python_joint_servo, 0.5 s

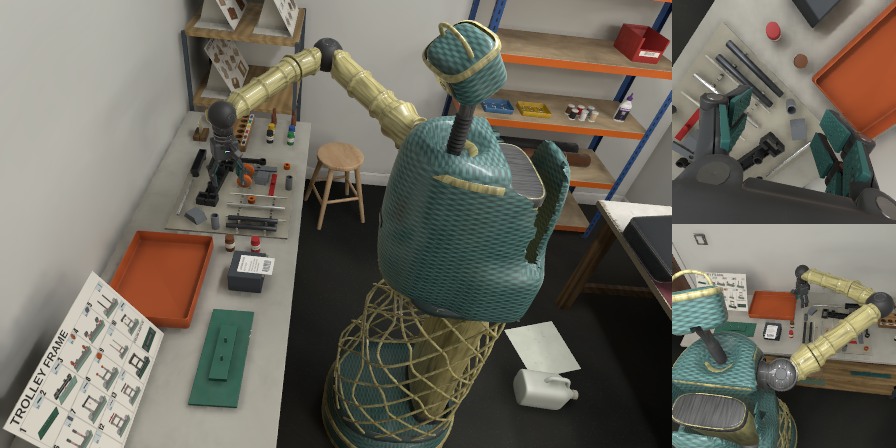R joints 111 52 67 110 100 80 -65, 700 -248 273, -1 1 -100, 87 49 0, 78. Torso joints 707. Base. Camera 399 1040 1223, -5 -75 -65, -99 -2 10
arm.servo_j([1.934, 0.913, 1.167, 1.924, 1.750, 1.393, -1.130])
arm.gripper.move(0.078)
torso.move(0.707)
base.move(0.000, 0.000, 0.000)

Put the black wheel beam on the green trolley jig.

arm.servo_j([1.885, 0.999, 1.108, 1.784, 1.698, 1.349, -1.124])
